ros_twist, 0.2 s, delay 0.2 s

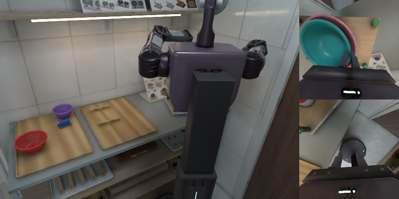R 340 -124 162, 0 0 -100, -45 -89 0, 42. L 613 -51 295, 4 -16 -99, -11 98 -17, 11. Base. Camera -776 256 823, 88 -4 -48, -3 -100 2

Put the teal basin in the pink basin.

right_twist: {linear: {x: 0.000, y: 0.000, z: 0.000}, angular: {x: 0.00, y: 0.00, z: 0.00}}
right_gripper: {position: 0.042}
left_twist: {linear: {x: 0.003, y: 0.001, z: -0.011}, angular: {x: 0.00, y: 0.00, z: 0.00}}
left_gripper: {position: 0.000}
cmd_vel: {linear: {x: 0.000, y: 0.000}, angular: {z: 0.00}}
